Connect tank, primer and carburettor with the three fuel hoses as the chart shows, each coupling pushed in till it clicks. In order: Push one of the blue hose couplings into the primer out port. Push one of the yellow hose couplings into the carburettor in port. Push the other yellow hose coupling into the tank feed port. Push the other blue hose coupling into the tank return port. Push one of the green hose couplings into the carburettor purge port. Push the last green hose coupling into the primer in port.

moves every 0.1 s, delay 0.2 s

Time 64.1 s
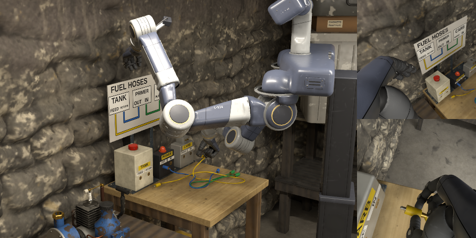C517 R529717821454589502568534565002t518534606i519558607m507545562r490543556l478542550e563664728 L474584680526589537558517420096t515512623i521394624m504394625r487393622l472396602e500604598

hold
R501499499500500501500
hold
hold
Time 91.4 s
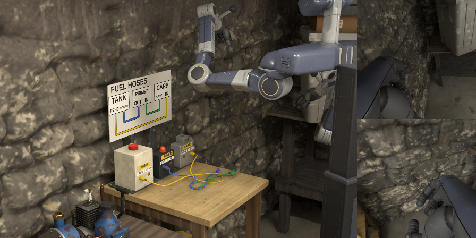C517 R645664849441579483473500596013t518527606i518567608m506544574r490540566l479539559e663673777 L561584820544589511488517402072t515512623i516395624m506457575r490459567l478461563e525604742

L495521490496484496500t500487501i500515496
L493540487496480495500t500489497i500513485
L492555486496479495500t500489492i501512485e495543471
L493560487497481496500t500487483i501510489e499545469
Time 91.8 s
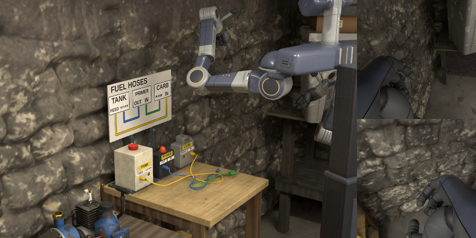C517 R645664850441579483473500596013t518527606i518567608m506544574r490540566l479539559e663673777 L560589819545588514502514401052t515501624i515412623m506457575r490459566l479461560e523608739

L494560488497484497500i502510496e504545470
L495560489498486498500t501489490i501506499e510545472
L496560490498486498500t501490497i500505500e515545472
L496561491498487498500t501490499i500504500e520544473
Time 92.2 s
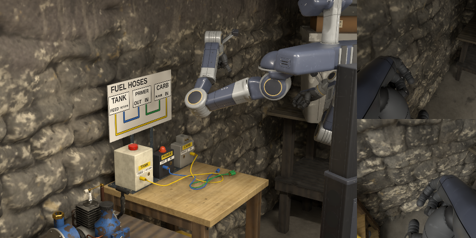C517 R645664849441579483473500596013t518527606i518567608m506544574r490540566l479539559e663673778 L556614814545586522531508405029t516485610i516426608m506457575r490459566l479461560e523628725

L496561491498487499500t500499499i501505498m500500499r500500499l500500499e524544473
L497560491499487500500t500504500i500502500m499500500r499500500e529542474
L497560491499488500500t500499500e535540475
L497560492498488500500e540537476
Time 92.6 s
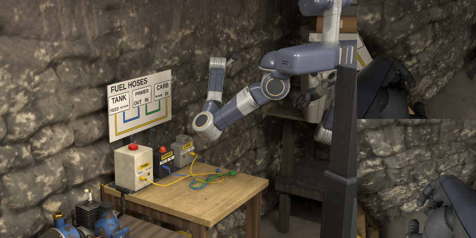C517 R645664849441579483473500596013t518527606i518567608m506544574r490540566l479539559e663673777 L554641811543586529550504413015t517475606i517433607m506457574r490459566l479461560e531648713

L497561492498487500500t501496500e545534478
L497561492498487500500t501495499i501506498m501500499r500500499
L496561492498487501500t500499500i500501500m501500500r501500500
L497561492497486501500i500499500e559524490
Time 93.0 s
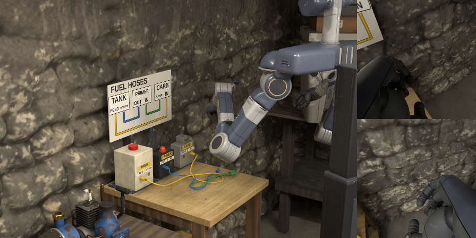C517 R645664849441579483473500596013t518527606i518567608m506544574r490540566l479539559e663673777 L552664808538586534563503423015t517475606i517433608m506457574r490460566l479461559e548664701

L498560492497486501500e562519495
L498557493497485502500e555512499
L499552495497485502500e529504497
L499547495497485502500e505500495
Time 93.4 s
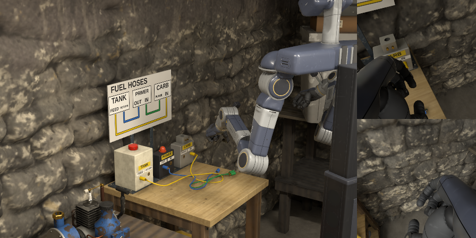C517 R645664849441579483473500596013t518527606i518567608m506544574r490540566l479539559e663673778 L550691805531587538578500437013t517473606i517434607m507457574r491460566l479461559e574675696

L499543495496485502500e499500498
L500533496497487501500e502501503
L502522498498491501500e507501506
L501511498
